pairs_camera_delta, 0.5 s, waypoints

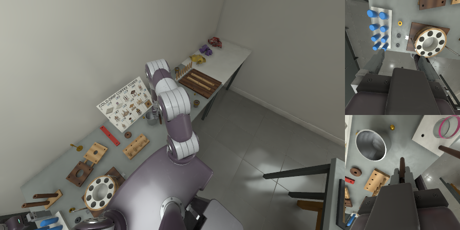R -96 15 916, -1 54 84, 100 -7 6, 17. L -573 461 489, 0 53 85, 67 -63 39, 94. Base. Head -48 58. Camera 962, 0 -53 -85

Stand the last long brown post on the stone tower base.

R: position x=+82 y=-49 z=+42 rotation rx=+0.4 ry=+0.8 rz=-0.1 grip=-17 | L: position x=+0 y=+0 z=+0 | base forward=+0 left=+0 turn_left=+0.0
